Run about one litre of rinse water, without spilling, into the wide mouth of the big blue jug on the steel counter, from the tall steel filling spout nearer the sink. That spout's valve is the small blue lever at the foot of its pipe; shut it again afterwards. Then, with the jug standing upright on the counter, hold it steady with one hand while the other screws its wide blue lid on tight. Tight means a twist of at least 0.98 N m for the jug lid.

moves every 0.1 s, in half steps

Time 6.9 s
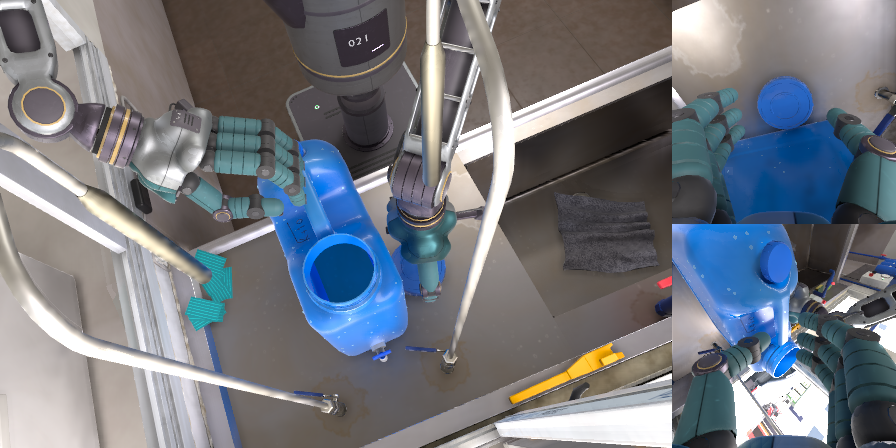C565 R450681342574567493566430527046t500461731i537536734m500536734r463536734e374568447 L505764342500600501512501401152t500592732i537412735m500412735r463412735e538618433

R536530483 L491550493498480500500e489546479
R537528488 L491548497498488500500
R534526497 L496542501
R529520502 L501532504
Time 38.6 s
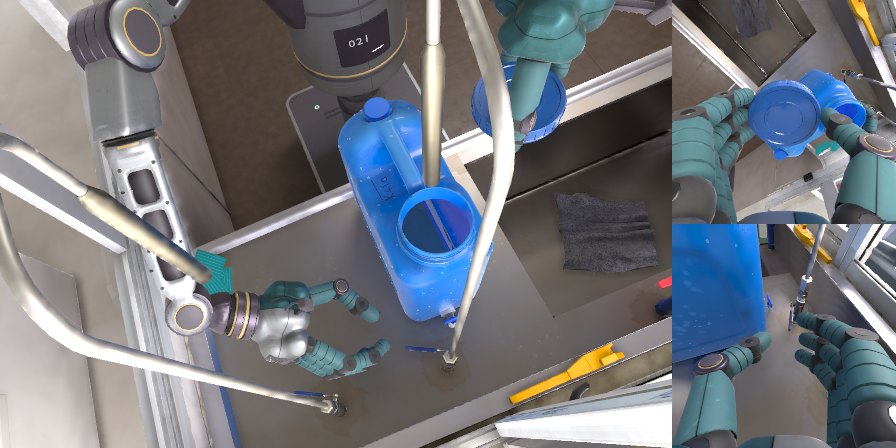C565 R476746298583556496502489401048t500462732i537534734m500539735r463534734e395634391 L545659364500600500464500407123t500578732i537439735m500427735r463433735e560574476

R452412544482484503500i500503500m500497500
R454410545480482503500
R461412550478478501500
R474418554476474502500
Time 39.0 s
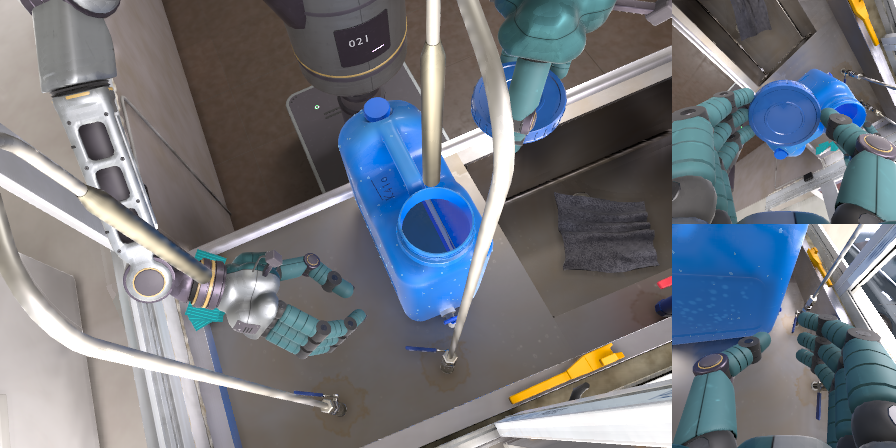C565 R466729307582556495514472405046t500462732i537536734m500536735r463535735e386614400 L544659364500600500464500407123t500578732i537439735m500426735r463433735e560574476

R486424555474474504500
R498434553474474504500
R508442553474474504500
R514450553475474506500
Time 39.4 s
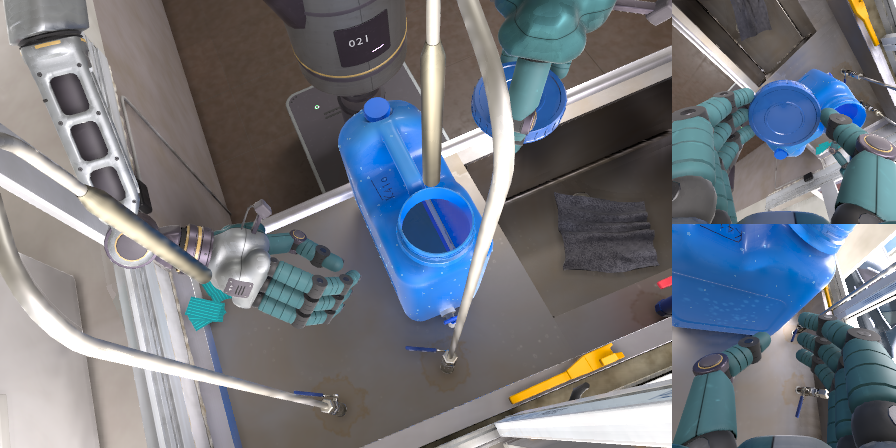C565 R466716318581559496530454417046t500462732i537536734m500536735r463535735e382600410 L545659364500600500464500407123t500578732i537439735m500427735r463433735e560575476

R516452552475476506500
R516452552472476504500
R516454550472476504500
R516452550472476504500
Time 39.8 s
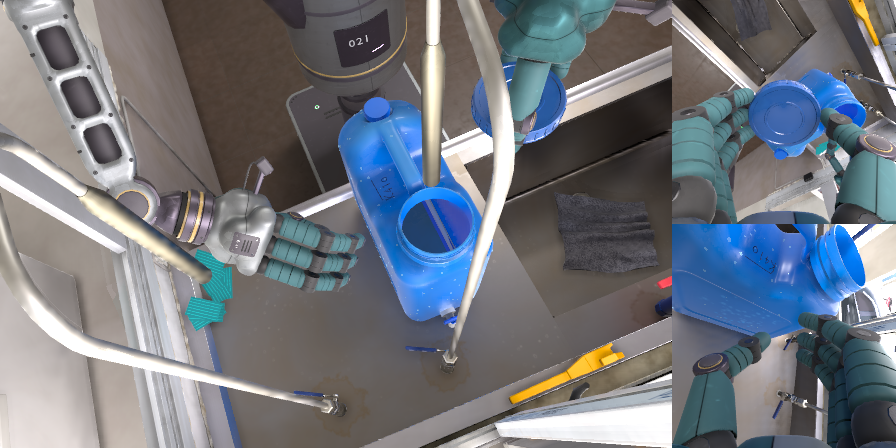C565 R469707328579561496544439434046t500462732i537536734m500536735r463535735e380589419 L545659364500600500464500407123t500578732i537439735m500426735r463433735e560575476

R518452550475476506500
R517452548473476506500
R517452548472476504500
R516452550472476504500
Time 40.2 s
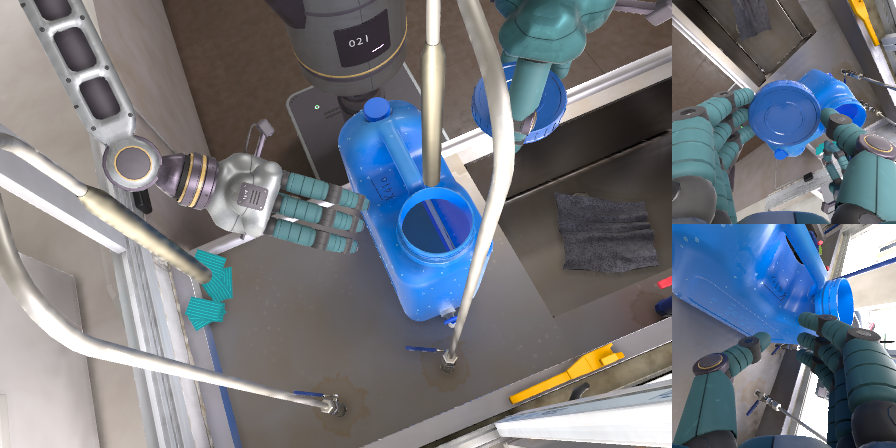C565 R472699337578563496554430454046t500462732i537536734m500536735r463535735e379579429 L545660364500600500464500407123t500578732i537439735m500426735r463433735e560575476

R516452550475476506500
R517452548475476506500
R517452546472478504500
R517452548472478504500
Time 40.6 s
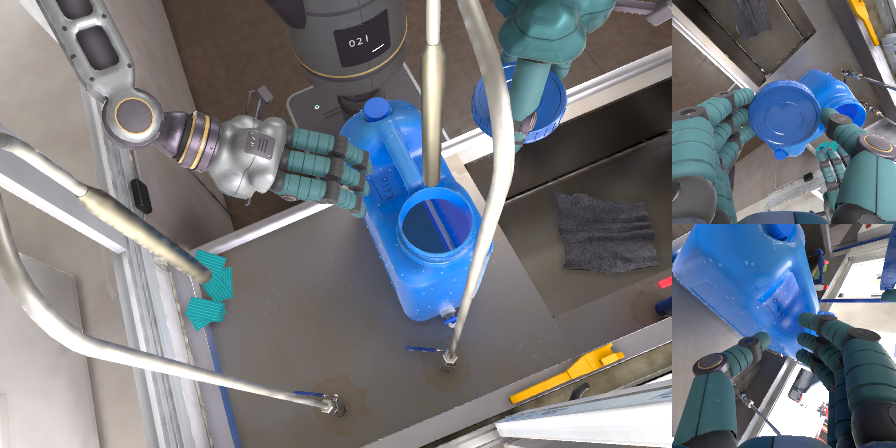C565 R475690347576565494563425479046t500462732i537536734m500536735r463535735e379570440 L545660364500600500464500407123t500578732i537439735m500427735r463433735e560575476

R515452548472478504500
R517450548473476506500
R517452546473476506500
R519452546472478504500
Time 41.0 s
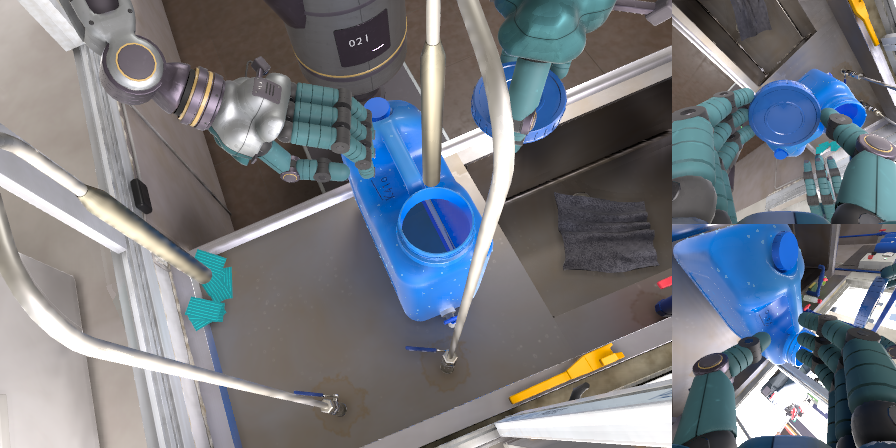C565 R478680357574567492567427510046t500462732i537536734m500536735r463535735e379563452 L545659364500600500464500407123t500578732i537439735m500426735r463433735e560575476

R521458543474480504500
R533482533482484503500
R545510518490488501500
R543526506
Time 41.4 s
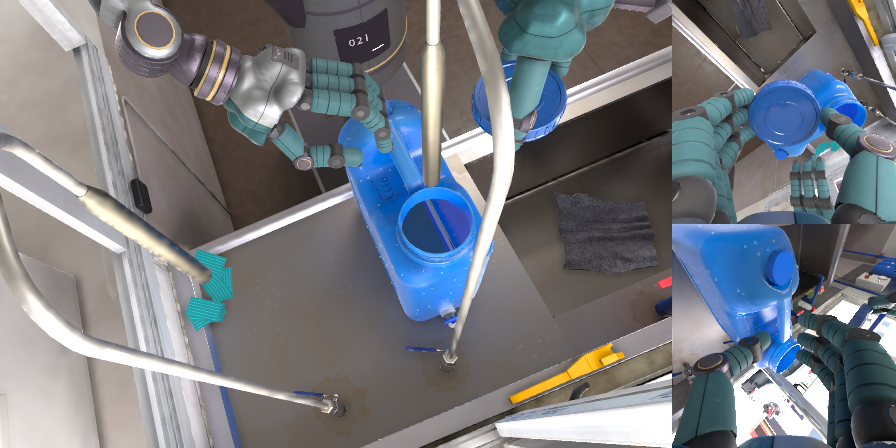C565 R486678363573567491567430526046t500462732i537536734m500536735r463535735e381560457 L545659364500600500464500407123t500578732i537439735m500426735r463433735e560575476

R532524499
R518510501
hold
hold
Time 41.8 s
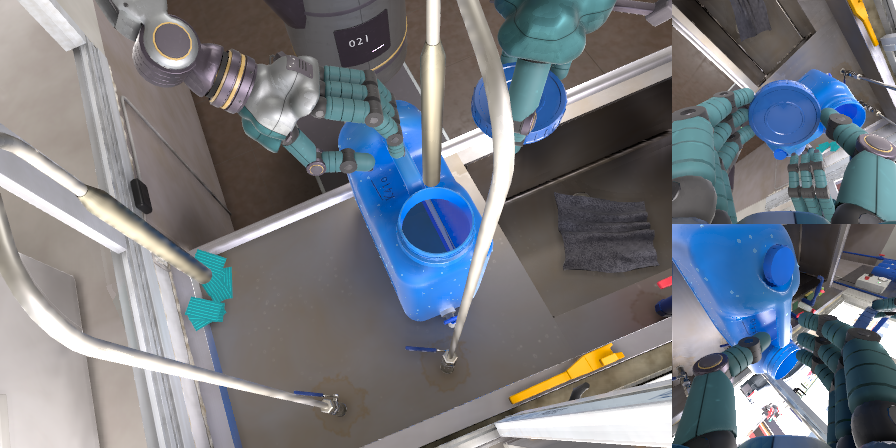C565 R489681362574567492567430526046t500462732i537536734m500536735r463535735e381561453 L545659364500600500464500407123t500578732i537439735m500427735r463433735e560575476

R499496504498500500500
hold
R502498502
hold
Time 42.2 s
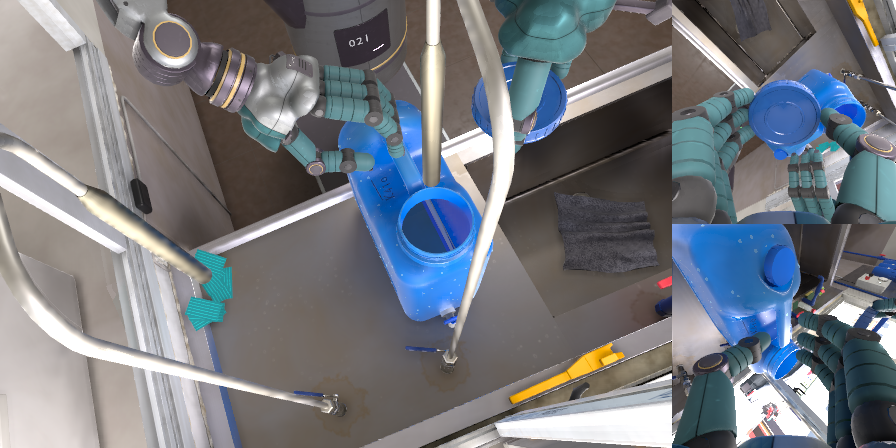C565 R489681362574567491567430526046t500462732i537536734m500536735r463535735e381561453 L545660364500600500464500407123t500578732i537439735m500427735r463433735e560575476

hold
hold
hold
hold
